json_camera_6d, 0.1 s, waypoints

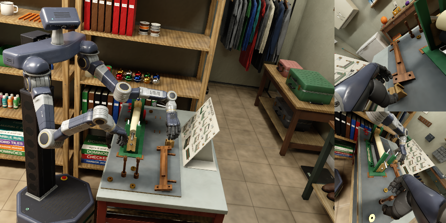R -260 160 1607, -16 87 47, 64 -27 72, 42, tips 15 18 124, 21 75 125, 3 76 125, -12 76 122, -27 78 109. L 10 146 1960, -10 94 32, -24 -34 91, 42, tips 15 -18 124, 21 -75 126, 4 -75 125, -12 -76 122, -27 -78 109. Base. Camera 1114, 14 -88 -46
{"right": {"position": [-0.260, 0.160, 1.607], "rotation": [-0.750, -0.414, 0.516, 0.643, -0.271, 0.716], "gripper": 0.042, "thumb": [0.015, 0.018, 0.124], "index": [0.021, 0.075, 0.125], "middle": [0.003, 0.076, 0.125], "ring": [-0.012, 0.076, 0.122], "little": [-0.027, 0.078, 0.109]}, "left": {"position": [0.010, 0.146, 1.960], "rotation": [-0.966, -0.019, -0.257, -0.236, -0.339, 0.911], "gripper": 0.042, "thumb": [0.015, -0.018, 0.124], "index": [0.021, -0.075, 0.126], "middle": [0.004, -0.075, 0.125], "ring": [-0.012, -0.076, 0.122], "little": [-0.027, -0.078, 0.109]}, "base": [0.000, 0.000, 0.000]}

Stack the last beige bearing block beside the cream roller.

{"right": {"position": [-0.260, 0.160, 1.607], "rotation": [-0.755, -0.402, 0.519, 0.640, -0.276, 0.717], "gripper": 0.042, "thumb": [0.015, 0.019, 0.124], "index": [0.021, 0.075, 0.125], "middle": [0.003, 0.076, 0.125], "ring": [-0.012, 0.076, 0.122], "little": [-0.028, 0.079, 0.110]}, "left": {"position": [0.006, 0.165, 1.969], "rotation": [-0.966, -0.015, -0.257, -0.237, -0.338, 0.911], "gripper": 0.043, "thumb": [0.015, -0.018, 0.125], "index": [0.021, -0.075, 0.126], "middle": [0.004, -0.076, 0.125], "ring": [-0.012, -0.076, 0.122], "little": [-0.027, -0.078, 0.109]}, "base": [0.000, 0.000, -0.001]}
